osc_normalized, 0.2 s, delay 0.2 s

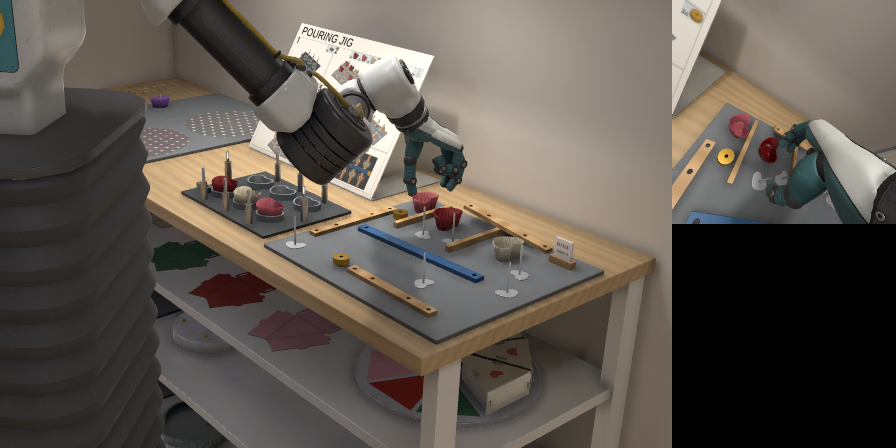R 402 -551 897, 0 0 -100, 60 -80 0, 57, tips 15 11 124, 24 83 125, 6 83 125, -10 40 66, -21 39 59. Base. Camera -1126 -577 1447, 92 11 -38, 13 -99 1

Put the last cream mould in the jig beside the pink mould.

[-0.116, -0.196, -0.042, 0.001, 0.004, -0.218, -0.19, 0.000, 0.000, 0.000, 0.000, 0.000, 0.000, 0.000, 0.000, 0.000, 0.000, 0.000, 0.000, 0.000, 0.000, 0.000, 0.000, 0.000, 0.000]
